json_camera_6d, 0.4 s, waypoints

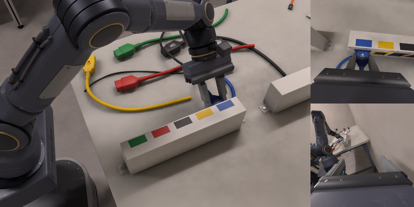R -518 377 369, 92 -10 39, 24 90 -35, 110. L 153 0 784, 28 91 31, -91 35 -22, 33. Camera 1538, -4 -58 -81
{"right": {"position": [-0.518, 0.377, 0.369], "rotation": [0.319, -0.415, -0.852, 0.243, 0.905, -0.350], "gripper": 0.110}, "left": {"position": [0.153, 0.000, 0.784], "rotation": [0.306, 0.220, -0.926, -0.911, 0.349, -0.218], "gripper": 0.033}}

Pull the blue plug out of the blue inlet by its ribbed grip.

{"right": {"position": [-0.519, 0.378, 0.369], "rotation": [0.318, -0.416, -0.852, 0.244, 0.904, -0.351], "gripper": 0.110}, "left": {"position": [0.149, -0.006, 0.789], "rotation": [0.303, 0.215, -0.928, -0.911, 0.350, -0.216], "gripper": 0.000}}
